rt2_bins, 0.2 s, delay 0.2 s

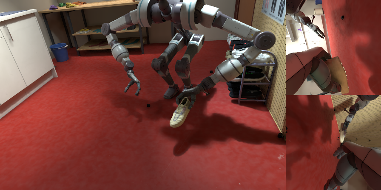R 473 -244 246, 75 0 -66, 0 100 0, 108, tips 21 -7 153, 30 122 155, 5 122 154. L 469 248 247, 89 0 -46, 0 100 0, 65, tips 21 -6 154, 31 -94 154, 6 -90 154. Base. Camera 1604 779 1109, -67 -53 -51, -57 82 -11

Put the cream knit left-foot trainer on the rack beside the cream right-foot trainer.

0 128 128 128 128 128 128 23 128 128 128 128 128 128 128 128 128 128 128 128 128 128 128 147 128 128 128 128 128 128 128 128 128 121 101 139
